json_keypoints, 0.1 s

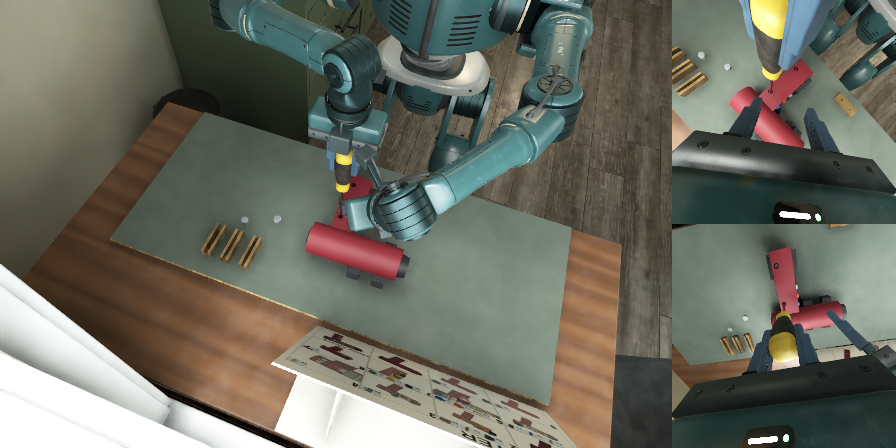R 489 -47 223, -1 0 -100, -6 100 0, 28. L 518 7 170, -49 -36 -79, -60 80 0, 60. Base. Camera 973 99 839, -51 -16 -85, -36 93 3
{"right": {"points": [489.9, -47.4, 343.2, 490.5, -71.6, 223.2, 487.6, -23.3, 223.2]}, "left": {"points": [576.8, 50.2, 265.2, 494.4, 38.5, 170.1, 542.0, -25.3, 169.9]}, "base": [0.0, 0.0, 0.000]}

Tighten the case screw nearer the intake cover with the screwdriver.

{"right": {"points": [490.9, -47.6, 339.2, 486.0, -66.3, 219.2, 494.1, -28.5, 219.2]}, "left": {"points": [577.5, 50.2, 264.8, 495.0, 38.5, 169.8, 542.6, -25.3, 169.6]}, "base": [0.0, 0.2, 0.001]}
